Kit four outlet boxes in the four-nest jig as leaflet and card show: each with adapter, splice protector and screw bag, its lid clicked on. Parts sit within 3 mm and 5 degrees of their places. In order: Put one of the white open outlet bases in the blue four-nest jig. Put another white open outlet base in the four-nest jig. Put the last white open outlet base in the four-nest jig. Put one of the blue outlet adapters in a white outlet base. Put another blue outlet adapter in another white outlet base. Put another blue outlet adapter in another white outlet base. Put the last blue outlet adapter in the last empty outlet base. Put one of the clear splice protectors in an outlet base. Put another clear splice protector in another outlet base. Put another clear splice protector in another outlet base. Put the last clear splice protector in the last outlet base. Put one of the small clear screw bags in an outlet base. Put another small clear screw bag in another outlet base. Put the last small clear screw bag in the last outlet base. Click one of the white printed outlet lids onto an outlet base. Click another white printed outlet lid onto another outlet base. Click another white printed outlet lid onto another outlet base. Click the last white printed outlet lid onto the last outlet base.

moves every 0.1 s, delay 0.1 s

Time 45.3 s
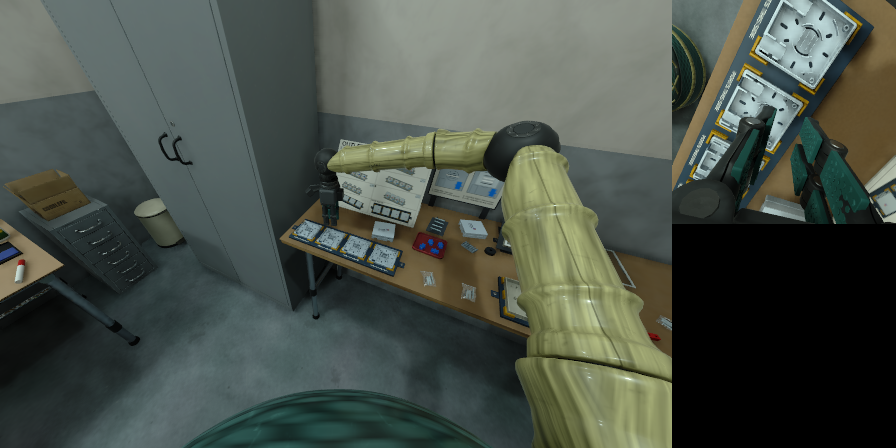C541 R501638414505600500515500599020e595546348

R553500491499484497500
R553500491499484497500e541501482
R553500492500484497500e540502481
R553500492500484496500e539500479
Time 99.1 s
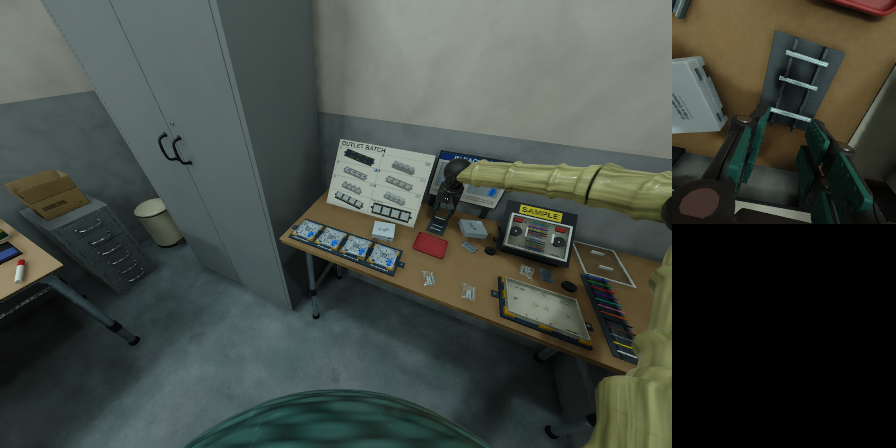C541 R610642430517595527416500555039e652553311

R462493465499498500500e505494492
R456498469e498493500
R451500474499498500500e493493506
R448500479e488493512
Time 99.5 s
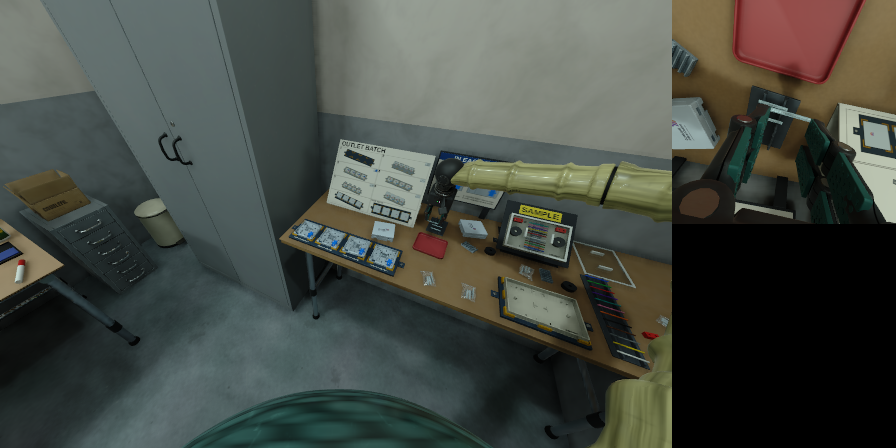C541 R593639417517595527415500553039e652550310

R447500482499498500500e484493516
R447500484e481493519
R446500486500498500500
R446500488500498500500
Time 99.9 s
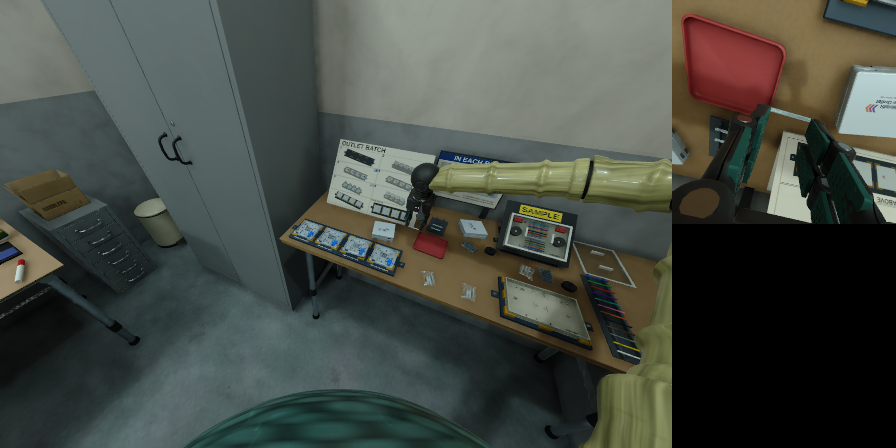C541 R571639409517595527414501550039e644547317

R446500488
R447500489499498501500
R446500489e471496523
R448501490500498500500e470498523
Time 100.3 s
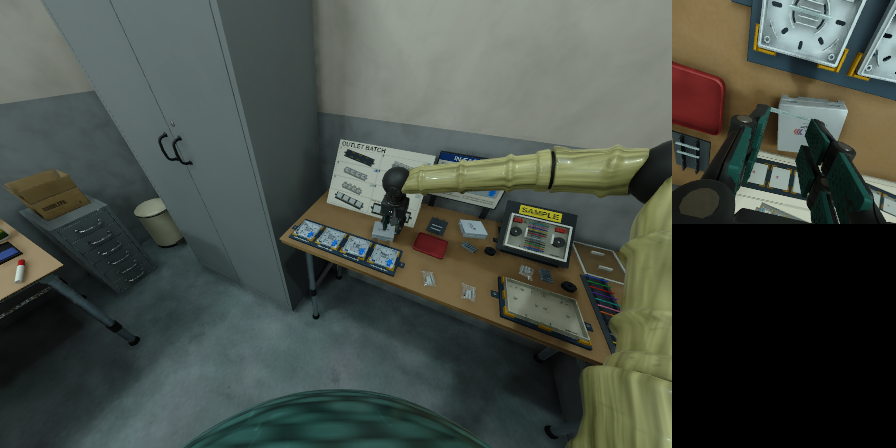C541 R548639404516595527412501548039e631544328

R450504490500498500500e468497522
R453507491e468500521
R459511491500499500500
R472517494
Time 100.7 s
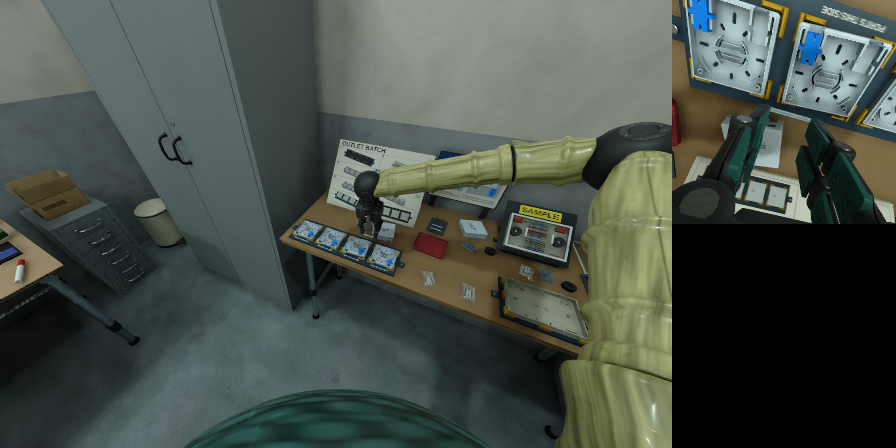C541 R527641400515595528411501546039e617543337

R485519497500499501500
R494512499
hold
hold
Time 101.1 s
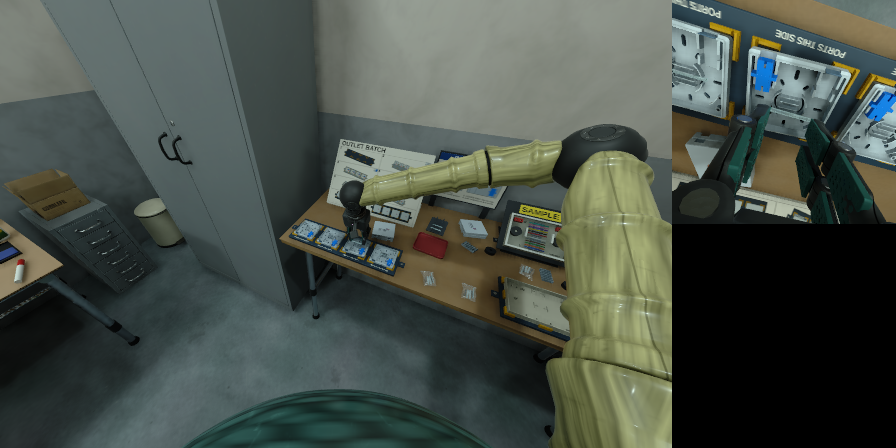C541 R521647399514595528411500545039e614545340

hold
hold
R501501500
hold
hold
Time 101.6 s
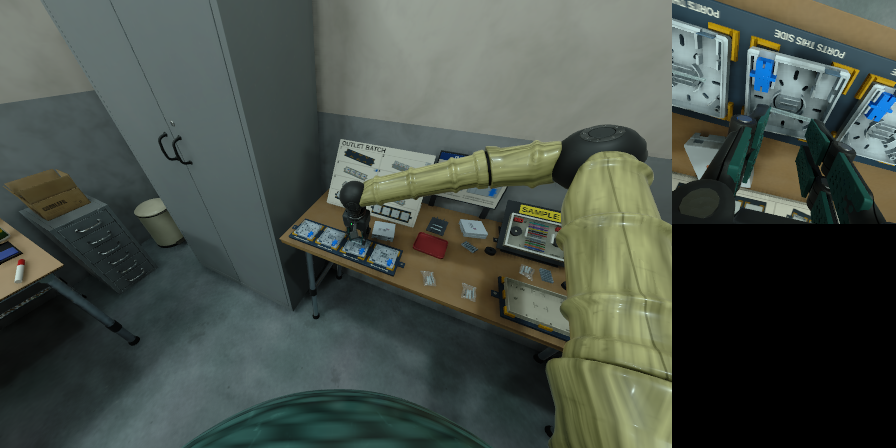C541 R521648399514595528411500545039e614546340

hold
R496491502
R489483505
R474485512
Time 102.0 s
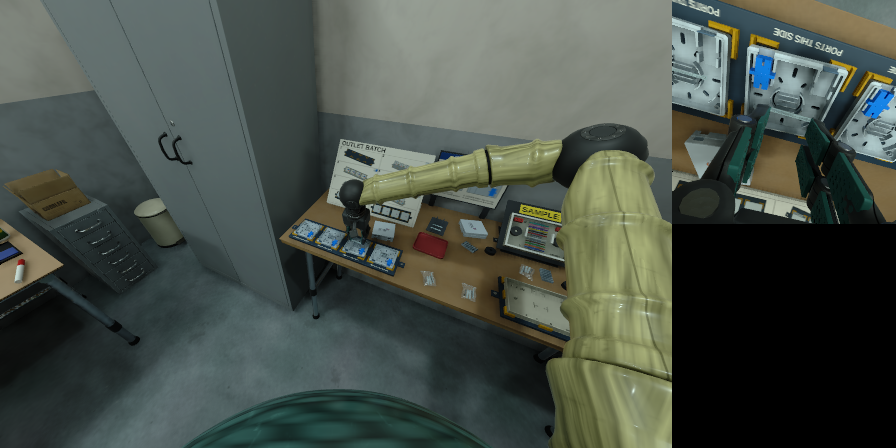C541 R519644400514595528411500545039e612544340

R460493519
R453500523e457506521
R457505521e460510519
R470511514
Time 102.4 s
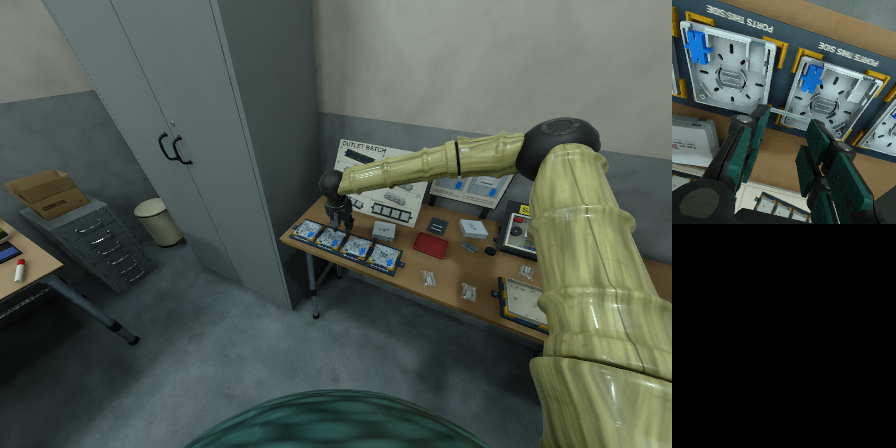C541 R502644409515595527411501546039e596546348

R482514508
R492510504
hold
hold
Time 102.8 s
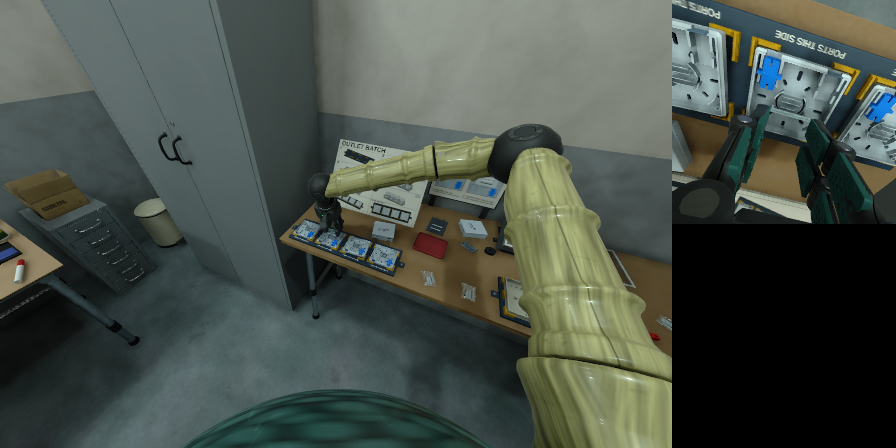C541 R497647411515595528411500545039e590548350

hold
R501504499500499500500
R502508499
R501509499
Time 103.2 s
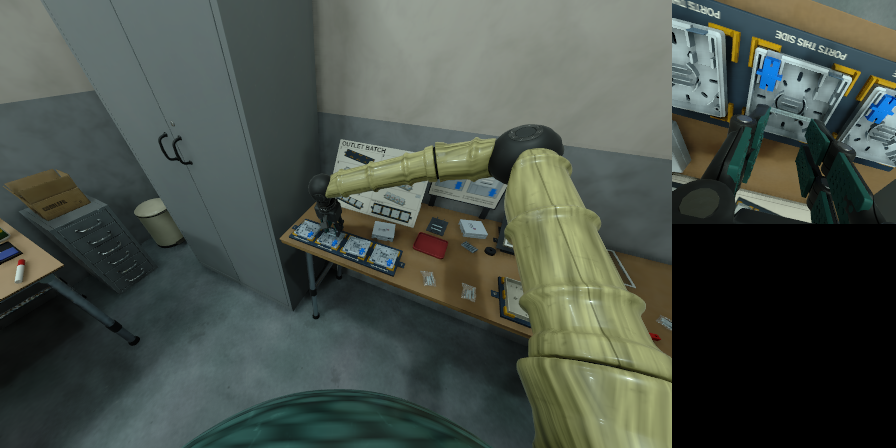C541 R497649411514595528410500545039e591549350

R500507499
hold
R500501500
hold
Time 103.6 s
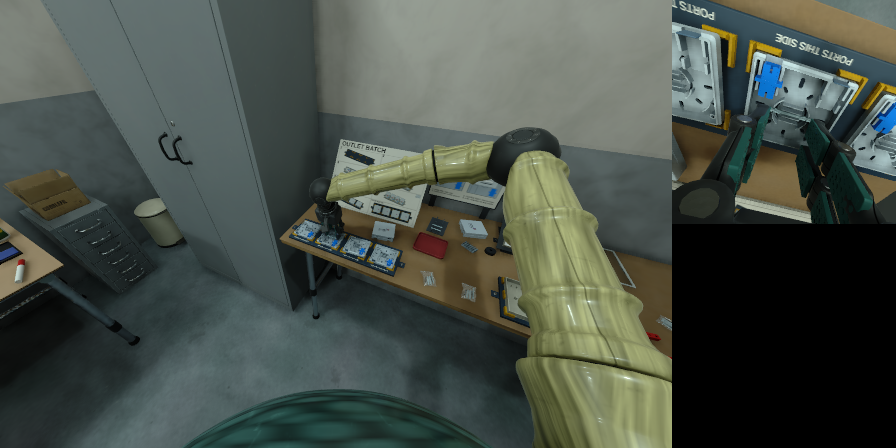C541 R497651411514595528410500545039e591550351

hold
R500500500500500500510
R500500499500500500507
hold
hold
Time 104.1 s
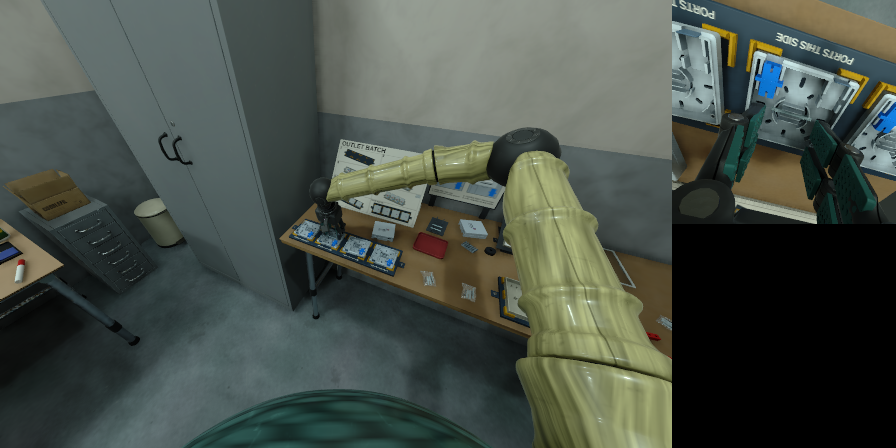C541 R497651411514595528410500545046e591550351

hold
hold
R502488498499500500500
R507477495497500501540
R521477484492500504540
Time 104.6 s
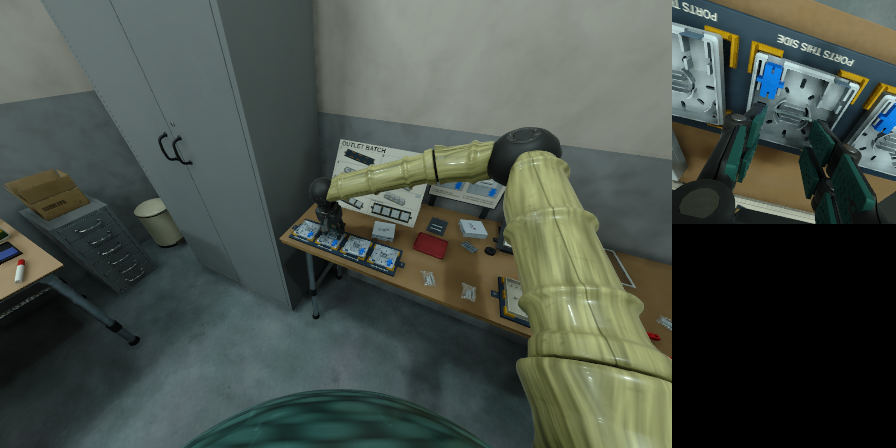C541 R498648410514595527410501545046e593547349

R535485474487499507540
R543496469484499508529e556511479
R541504470484499508500e551517480
R529513478488500505500e535518486
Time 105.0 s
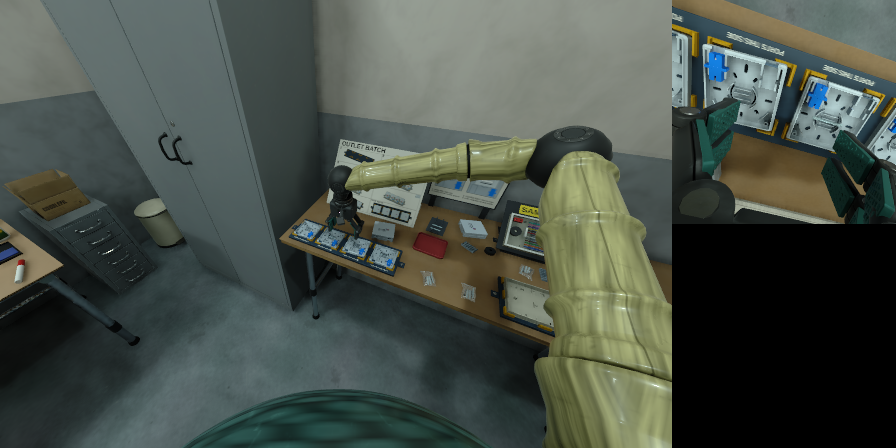C541 R512643399504599509410500543096e614550341

R516517487493500503500
R507513493496500501500
hold
hold
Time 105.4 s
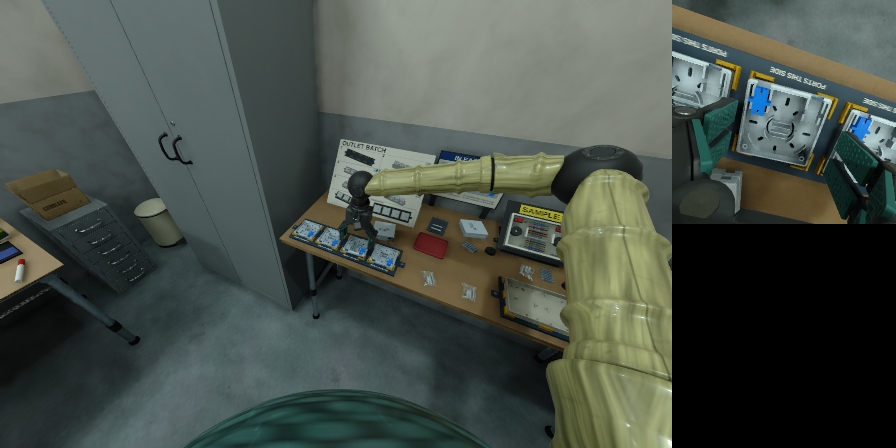C541 R519648394500600500410500543096e619554339

hold
R500504500497499500500
R501507499495497501500
R500509499496497501500
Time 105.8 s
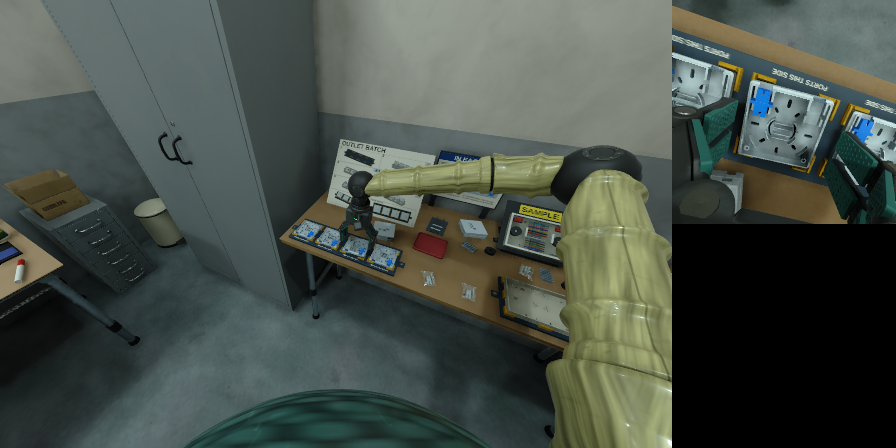C541 R519649394500600497409501542096e619556340

R500509499
R500508499499500500500
R500506500
R500504500
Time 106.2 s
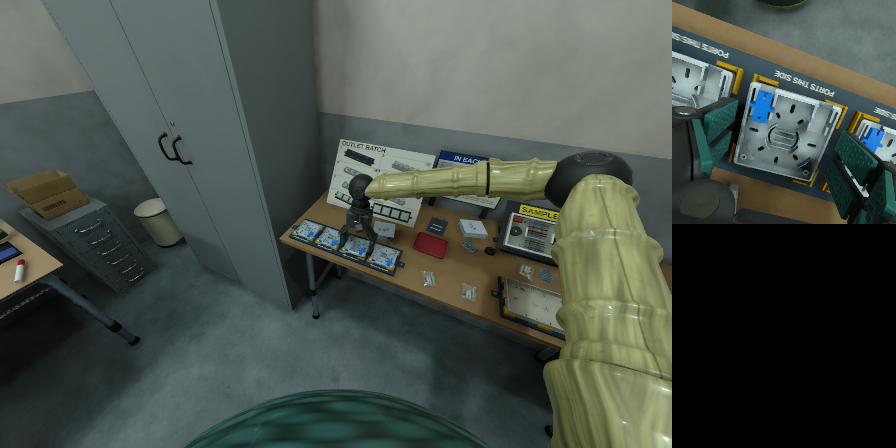C541 R519653394499600494409502540096e619558340

hold
hold
R499500500500500500482
hold
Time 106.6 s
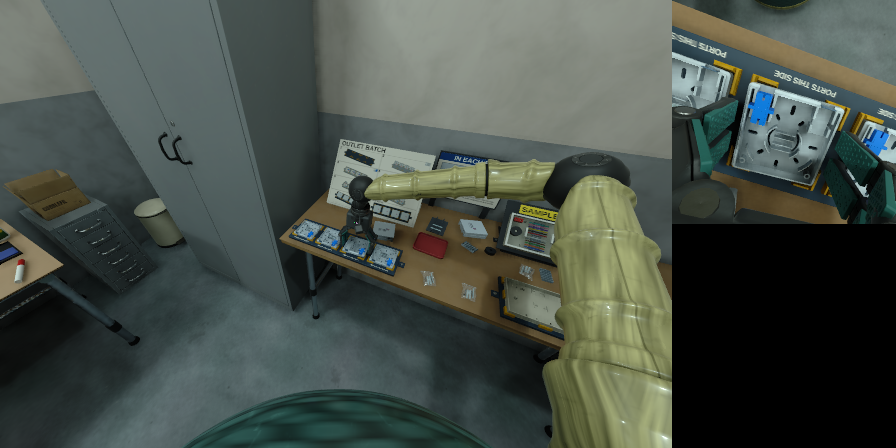C541 R519653394499600494409502540096e619558340

hold
hold
hold
hold
R500495499500500500490
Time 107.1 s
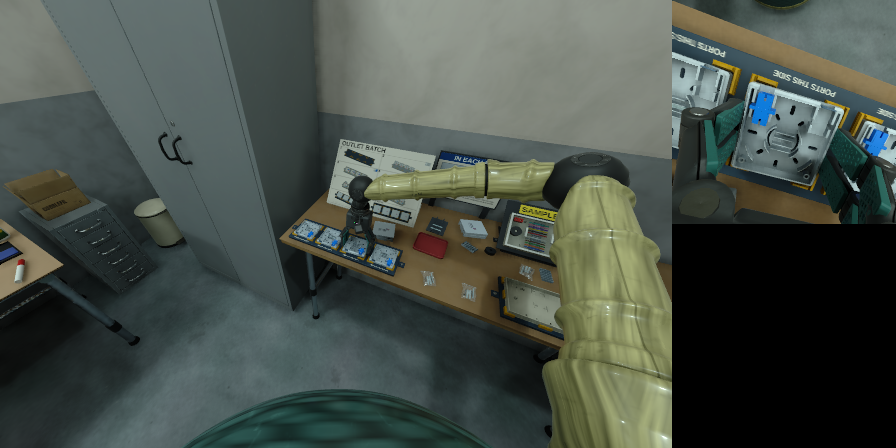C541 R519654394499600494409502540085e618558340

R500492499
hold
hold
hold
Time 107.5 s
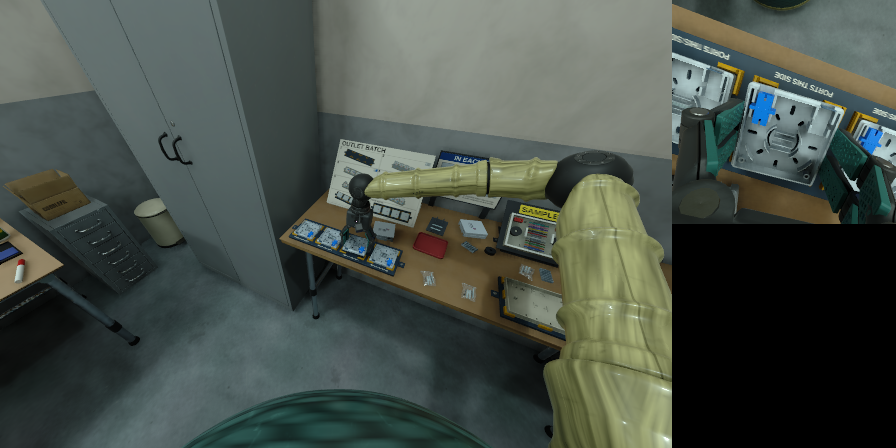C541 R519652394499600494409502540085e619557340

R500499500
hold
hold
R499499500
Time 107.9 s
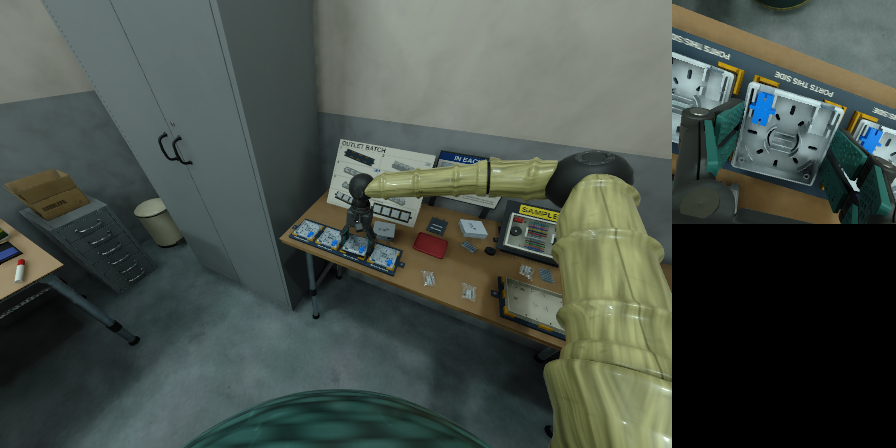C541 R519651394499600494409502540085e619557340

hold
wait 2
R499501501502501499500
R499502501504503499500
R499503501504503500500
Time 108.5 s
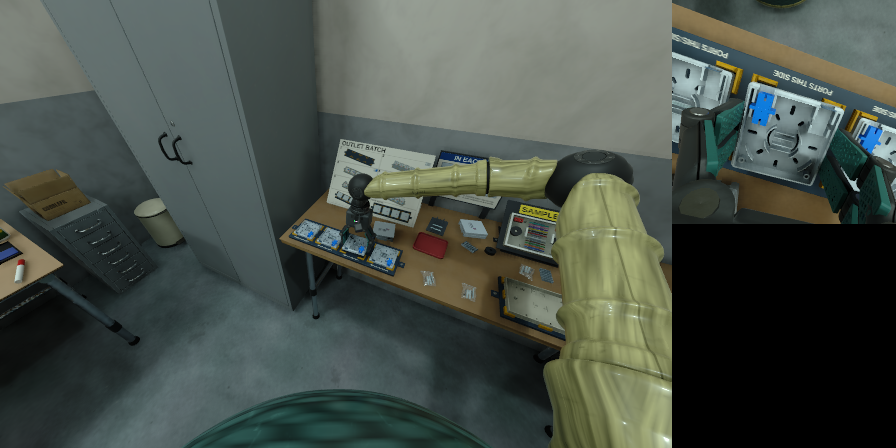C541 R519652394500600497409501542085e618556340

R499505500503503500500
R500507500
R500507500
hold
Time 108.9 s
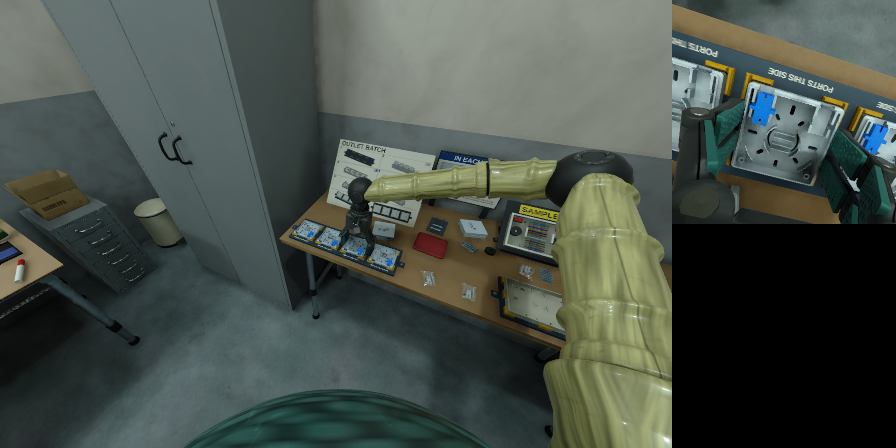C541 R519654394500600500411500545085e619557340

hold
R500501500500500500511
hold
hold
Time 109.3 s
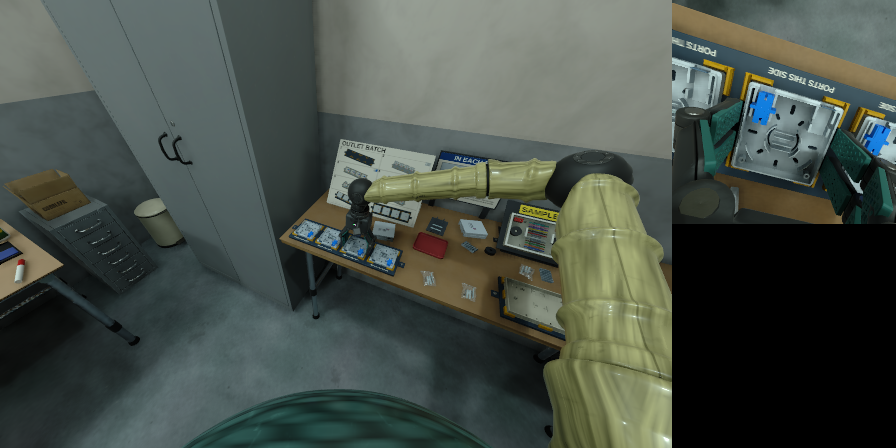C541 R519654394500600500411500545097e619557340

R499500500
hold
hold
hold
R501488500
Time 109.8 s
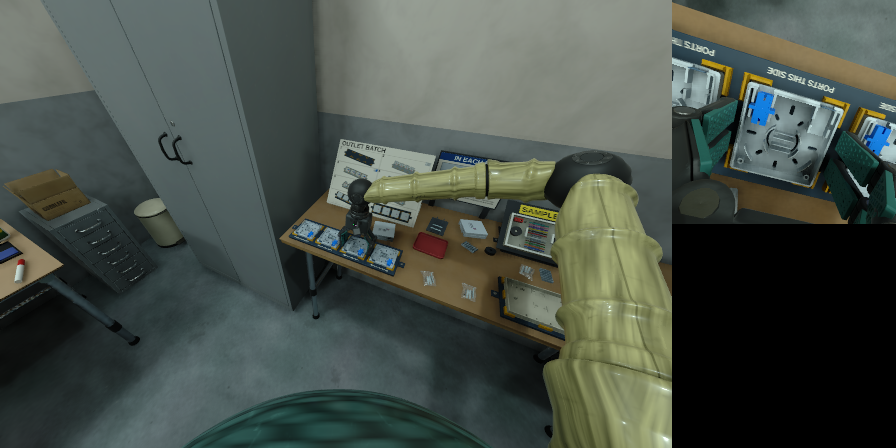C541 R519655394500600500411500545096e618557340

R504476501
R515469503501500499500
R528469505502501498460
R540476507503502498460
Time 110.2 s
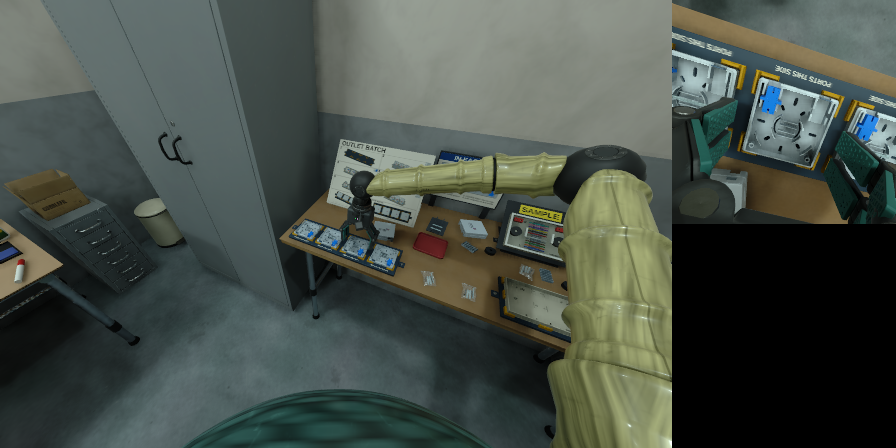C541 R524645395501600501411500545096e624551336

R548486509504502498460
R551494509504501498472
R551497510504501497500e530503477
R552500510504502497500e529506477
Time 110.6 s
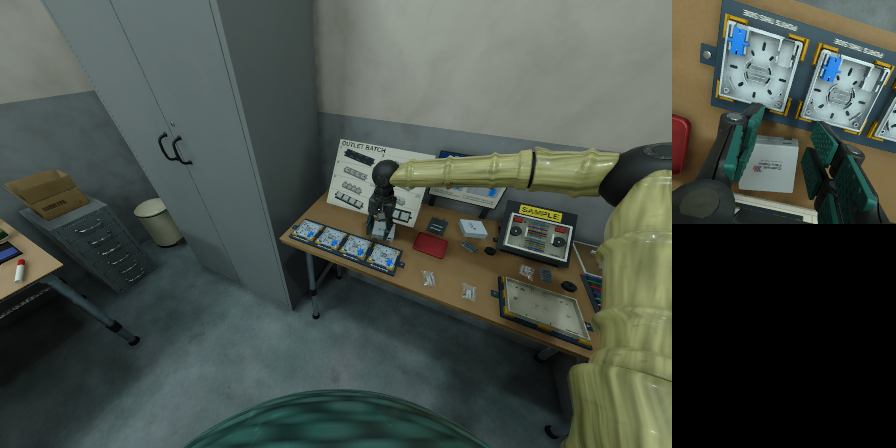C541 R544639399503600507412500547049e637550325

R552501511504502497500
R552500511505502497500
R551499512505502497500
R551499513504502497500
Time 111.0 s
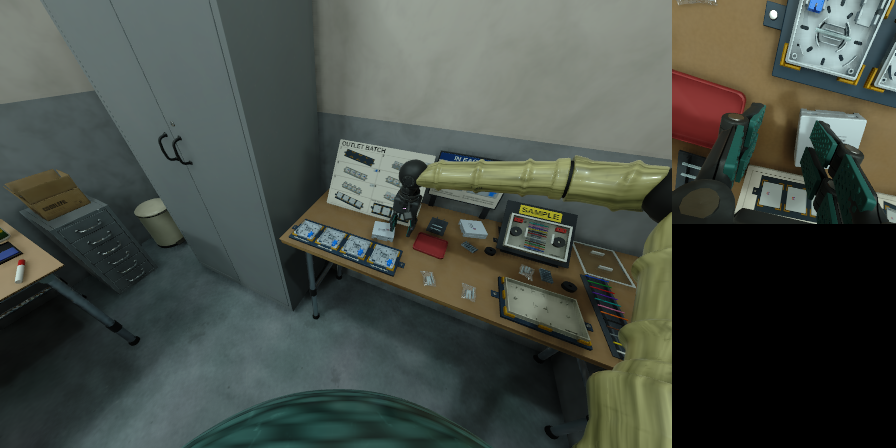C541 R567640404507599513413500549049e648552315

R550499515504501497500
R549500518505502497500e516507483
R548500522505502497500e513509487
R544500527505502497500
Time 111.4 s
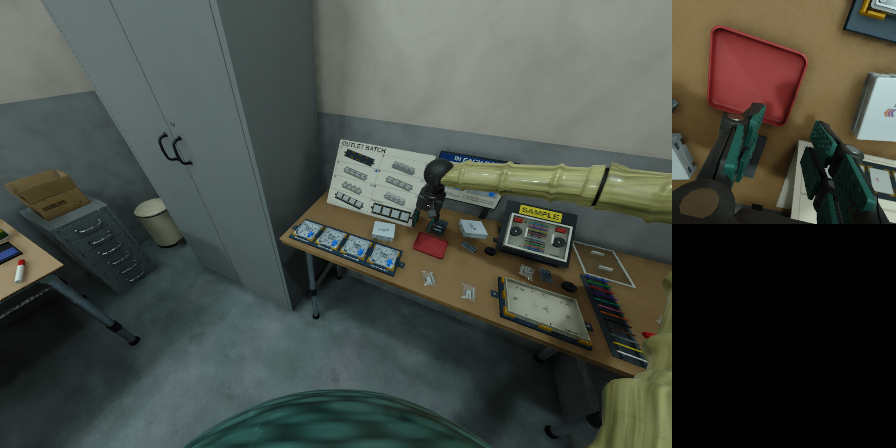C541 R588639411511598519414500552049e655555308

R540501531505502497500
R534507532504501497500
R527513530503501497500
R517518521503501498500
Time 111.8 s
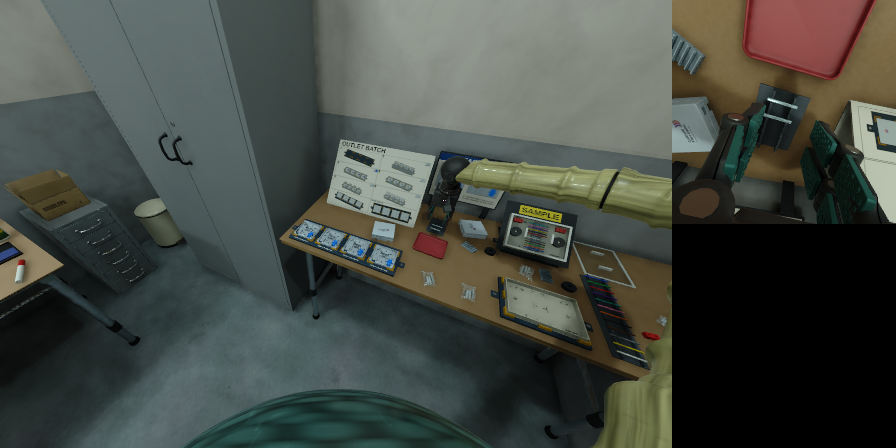C541 R605642424515596524415500553049e654557310

R507519510
R501512503
hold
R498500500
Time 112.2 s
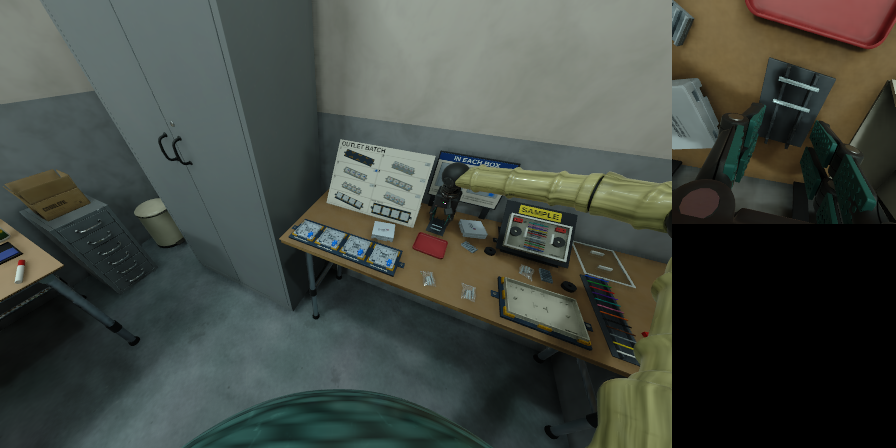C541 R609648428516595526416500554049e653559311

hold
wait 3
R499500500
hold
hold
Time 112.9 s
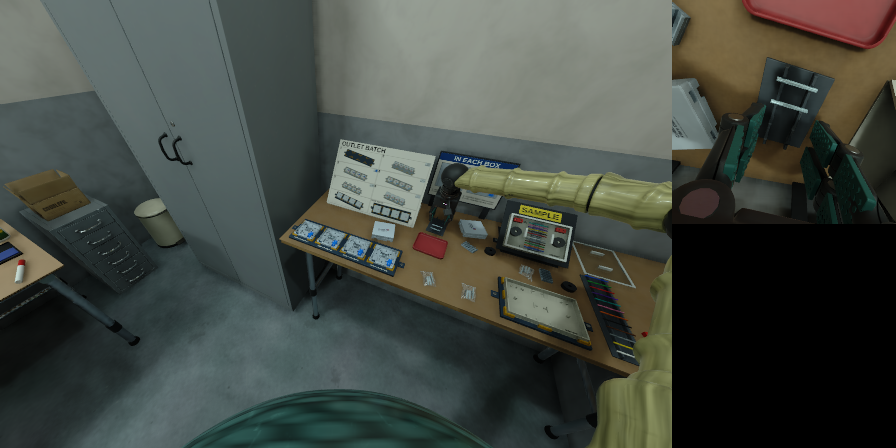C541 R609648428516595526416500554049e653559311

hold
R500504499
R501508499500501499500
R501509499
R499507500
